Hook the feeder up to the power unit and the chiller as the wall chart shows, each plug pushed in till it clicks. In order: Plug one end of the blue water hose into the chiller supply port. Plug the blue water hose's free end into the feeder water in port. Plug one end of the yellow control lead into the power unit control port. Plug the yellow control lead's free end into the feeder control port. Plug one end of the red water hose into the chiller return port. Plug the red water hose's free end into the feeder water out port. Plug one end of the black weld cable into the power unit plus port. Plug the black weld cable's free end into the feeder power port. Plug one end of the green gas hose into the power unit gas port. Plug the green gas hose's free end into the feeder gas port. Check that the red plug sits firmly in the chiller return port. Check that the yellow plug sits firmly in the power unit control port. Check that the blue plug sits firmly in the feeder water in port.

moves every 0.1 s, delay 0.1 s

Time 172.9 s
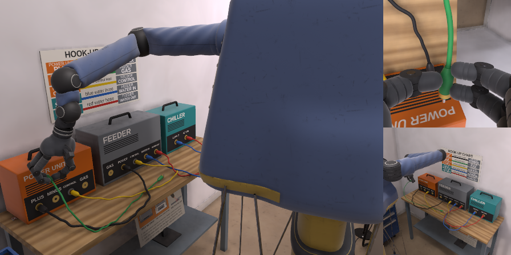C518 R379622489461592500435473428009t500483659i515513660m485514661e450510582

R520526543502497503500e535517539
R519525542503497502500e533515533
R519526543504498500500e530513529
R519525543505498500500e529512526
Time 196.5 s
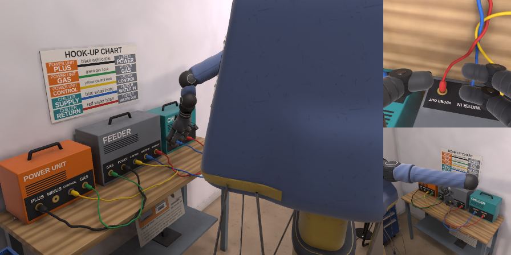C518 R486638618479592533440515421032t500472659i515526660m485526660e589511638

R547492530503502496500
R542492526503502497500
R534493520503501498500
R525495515
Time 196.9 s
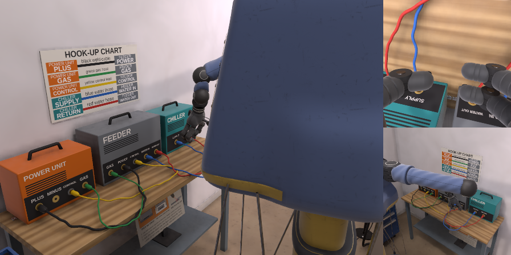C518 R505635630485592536439520423032t500472659i515526660m485526660e610511632

R517496510e526503488
R508497504
R502498500
hold
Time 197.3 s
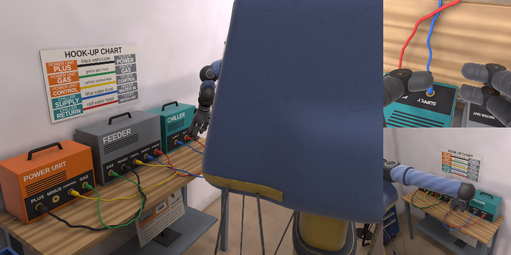C518 R511635634485592537439521423032t500472659i515526660m485526660e620511628

hold
R499501508t500502500
R497504520t500504499i500499500m500498500
R495508533499501500500t500502500i500498500
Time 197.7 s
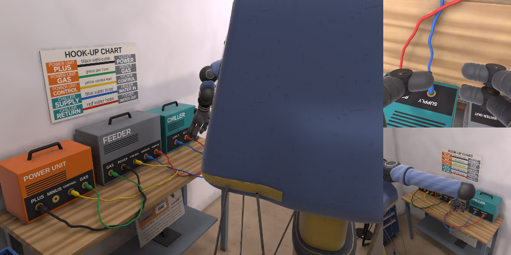C518 R510635637485591538439522424031t500473659i515526660m485526660e620511628

R493510542498501500500t500501500i500499500m500499500
R491512548t500503499i500498499m500498499
R491512550501500501500t500499500i500500501m500499500
R491512552
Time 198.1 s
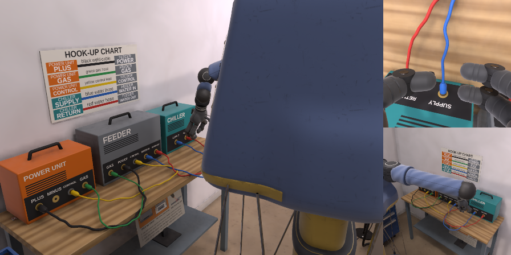C518 R507641655486592536439520424026t500476658i515525659m485524659e618511629

R492512552501501500500t500498501i500500501m500500501
R491512551498500500500
R492513550494500499500
R493511546489499499500
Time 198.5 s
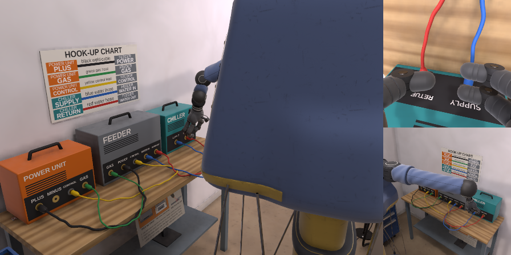C518 R504647677487593534438519424028t500474659i515525660m485524660e610511632

R494509539485499498500e462499512
R494507533484499499500e458498511
R494506529487499499500
R498508521492499499500
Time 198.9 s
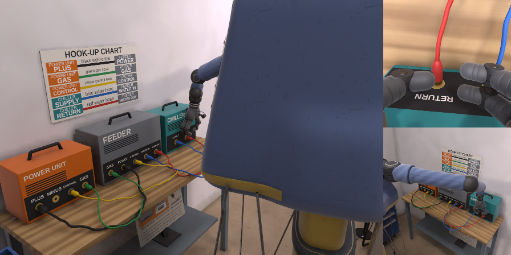C518 R501652693488598513440503420028t500474659i515525660m485524660e597511636

R498506513
R500503506
hold
hold
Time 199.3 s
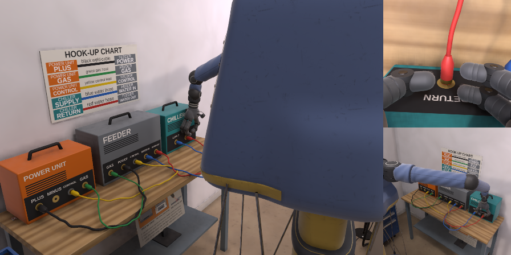C518 R500655698489599508440500420028t500474659i515525660m485524660e588512638

hold
hold
hold
R500503499
R500508499
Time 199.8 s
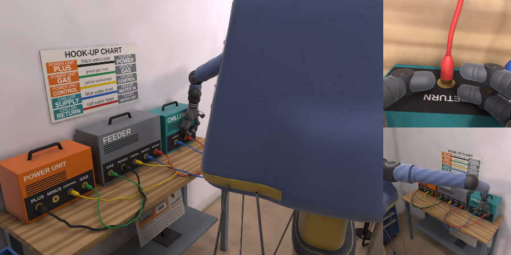C518 R500655698489599509440500420028t500474659i515525660m485524660e588512638

R501511499
R501512498
R501511498
R500509498500500500500
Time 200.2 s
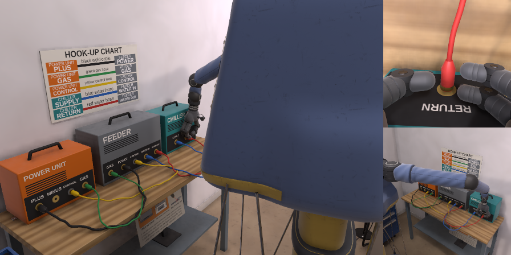C518 R500660698489599509440500420028t500474659i515525660m485524660e585513638

R501505498
hold
R501498499
hold
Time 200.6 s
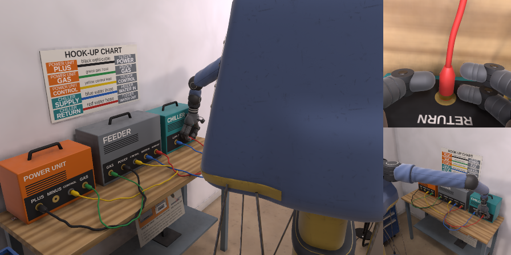C518 R500663698489599508440500420028t500474659i515525660m485524660e584514638

hold
hold
hold
R500497499
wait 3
Rt500505500i500495500m500495500
hold
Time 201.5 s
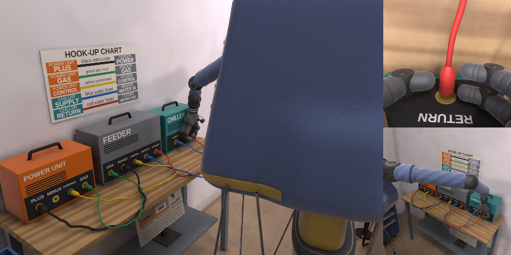C518 R500663698489599508440500420028t500474659i515525660m485524660e584514638

Rt500505500i500495500m500495500
Rt500503500i500495500m500495500
Rt500503500i500495500m500495500
Rt500503500i500495500m500495500
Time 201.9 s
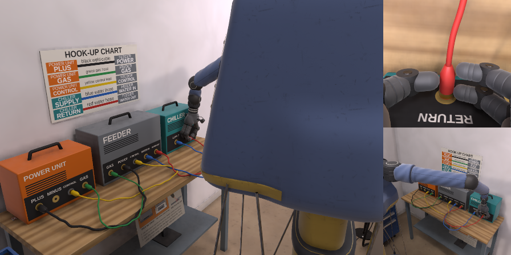C518 R500663698489599508440500420017t500480659i515519660m485518660e584514638

Rt500504500i500495500m500499500
Rt500499500i500495500
Rt500502498i500497498m500496498
Rt500507495i500493495m500492496
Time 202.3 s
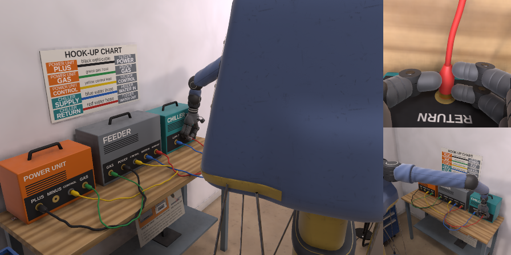C518 R500663698489599508440500420012t500482659i515515661m485517661e584514638

R501498499t500512492i500490493m500489494
Rt500514492i500489493m500487494
hold
Rt500513492
Ri500488493
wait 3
R501499500
R499499500501500501500
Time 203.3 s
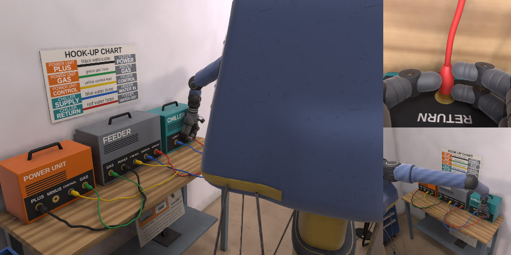C518 R500663698489599508440500420011t500482659i515515661m485516661e584514638

R498499502
R496499503
R494499505500501500500
R492499506
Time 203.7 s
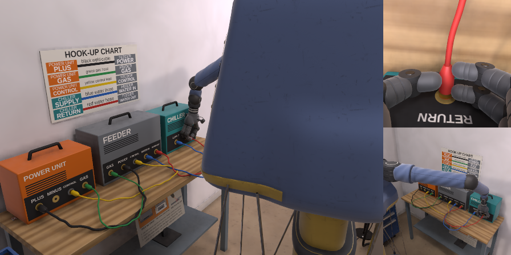C518 R500663698488599509441500420011t500482658i515515661m485516661e584514638

R491498506
R490498507
R502499498500500500500
hold
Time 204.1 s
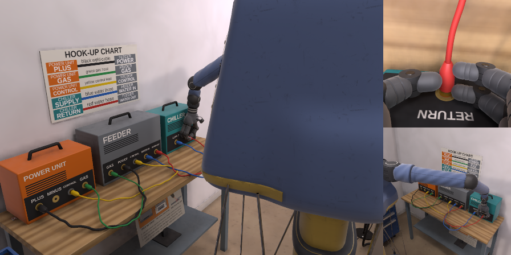C518 R498663699489599509440500420012t500482658i515515661m485516661e582515638

hold
hold
hold
hold
R502498498
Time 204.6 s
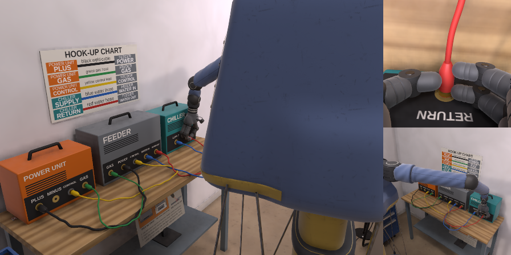C518 R499663699488599509441500420012t500482658i515515661m485516661e583515638

hold
hold
R501498498
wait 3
R501498499
hold
hold
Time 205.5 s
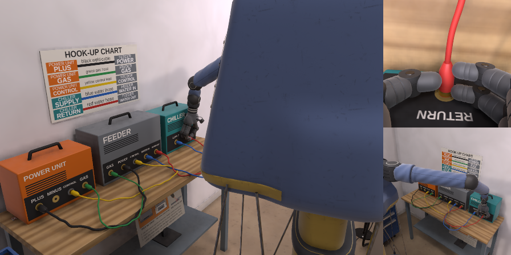C518 R499663699488599509440500420012t500482659i515515661m485516661e583515638

hold
Rt500510494i500492495m500491495
Rt500503499i500497499m500497499
Rt500499500i500501500m500501500
Rt500497500i500502500m500502500
Rt500496500i500504500m500504500
R500498498t500495500i500505500m500505500
Rt500492500i500511499m500510500
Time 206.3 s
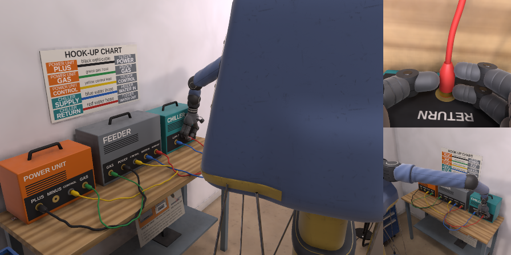C518 R499663699488599509440500420018t500478659i515518661m485519661e583515638

Rt500494500i500508499m500507499
hold
Ri500501500
hold
hold
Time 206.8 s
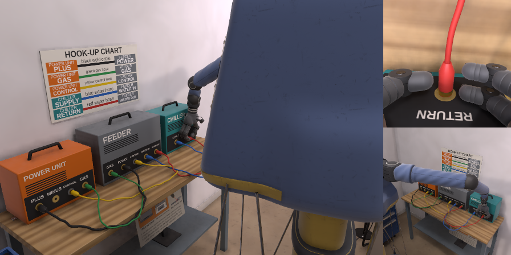C518 R499663699488599509440500420033t500472659i515527660m485526660e583515638

R502496498
R506489495
R511481491502501500500
R513475484507501501500
R512472477513501502500
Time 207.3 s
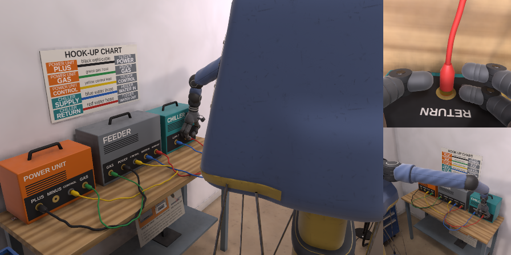C518 R501660697489599510440501420033t500472659i515527660m485526660e588513638

R511474472516502502500
R509477468516502501500
R507479460514502501500
R506480455510501501500
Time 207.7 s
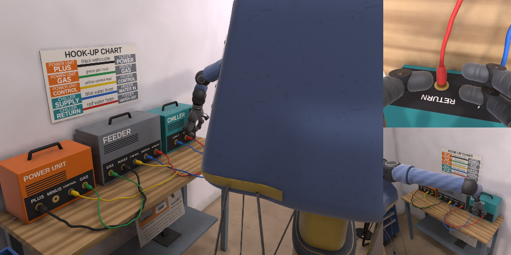C518 R505649687487594530438516423033t500472659i515527660m485526660e607511633

R507482450
R507485449
R505487448499499500500
R505488448498499500500
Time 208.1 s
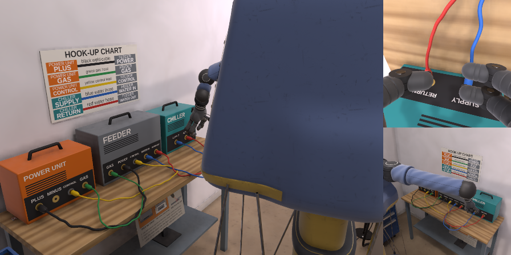C518 R508642668486591539437523425033t500472659i515527660m485526660e617511629

R505488447497499500500
R504489448497499500500e509503496
R504490454499499500500
R503491459501500501500
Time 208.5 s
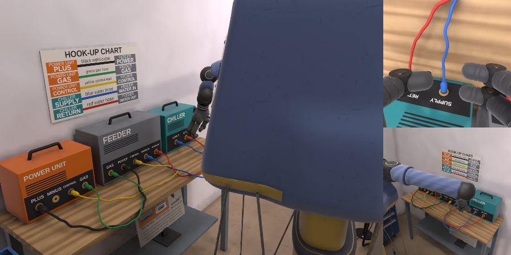C518 R510637648485592537438521424033t500472659i515527660m485526660e621510628

R503494470
R502496481
R501497490
hold
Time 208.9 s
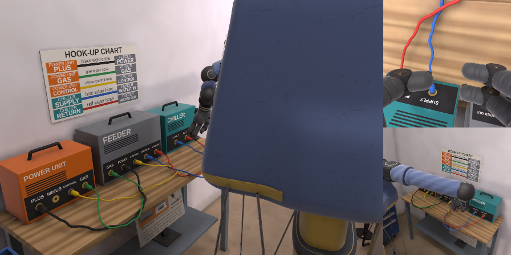C518 R511635635484591538438521424033t500472659i515527660m485526660e622511627

hold
R492499492t500501500
R483500485t500503499i500498499m500498499
R471502477499500499500t500502500i500498500m500498500
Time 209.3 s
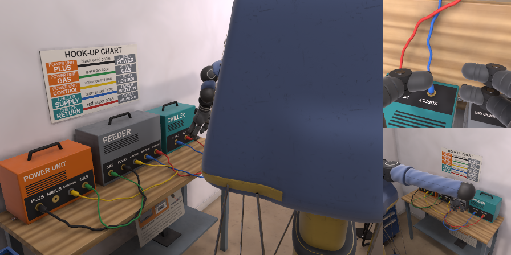C518 R510635633484591538438521424033t500472659i515527660m485526660e620511628

R463504472497500499500t500502499i500498499
R459505467497499500500t500504498i500497499m500497499
R458504466497499502500t500499500i500500501m500501500
R458503465497498504500t500499501i500500501m500500501e452500509
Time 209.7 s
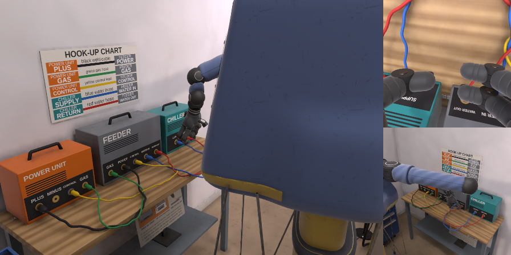C518 R496637623484592535439519423027t500475658i515524659m485524660e599511635

R458503465497498505500m500501501e454499508
R457504466497498505500e457504506
R456505465497498505500e458506504
R458505466497497505500e460506501
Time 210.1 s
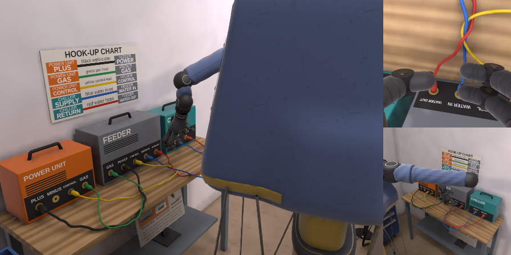C518 R477639609478592531439512421028t500474658i515524660m485525660e577512639

R457505465497498506500e459507500
R457505466497498505500e458509499
R456503465497498504500e454507497
R458504466496498503500e455507494
